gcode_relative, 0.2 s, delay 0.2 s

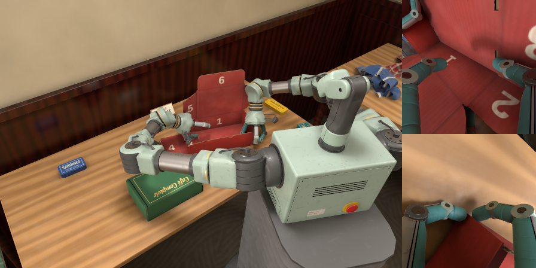R 450 33 790, -48 9 -87, -24 94 23, 11, tips 0 -13 130, 12 7 129, -11 9 128. L 560 257 833, 37 -72 -59, -31 50 -81, 69, tips 0 47 147, 39 -23 147, -30 -17 148. Base. Camera -541 458 1796, 73 -14 -67, -18 -98 0

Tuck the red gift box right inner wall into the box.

T1 G91 G1 X-0.2 Y0.0 Z-1.0 A0.0 B0.0 C0.0 S0.0
T2 G91 G1 X-0.3 Y0.0 Z0.2 A0.0 B0.0 C0.0 S82.2
